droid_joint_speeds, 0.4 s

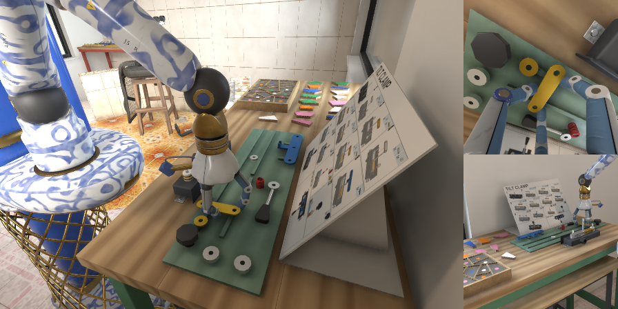R joints 24 36 29 104 -24 46 -72, 521 -16 881, 0 -1 -100, 1 100 -1, 50, tips 0 -14 146, 35 22 146, -37 23 146. Torso joints 521. Base. Camera 703 -356 1246, -34 79 -52, 93 36 -6

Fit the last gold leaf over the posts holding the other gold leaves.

[-0.21, -0.47, -0.15, 0.30, 0.39, 0.04, 1.12, 0.76, 0.000, 0.000, 0.000, 0.004, -0.001, 0.001, -0.002, -0.003, -0.001, 0.000, 0.000, 0.000, 0.000]
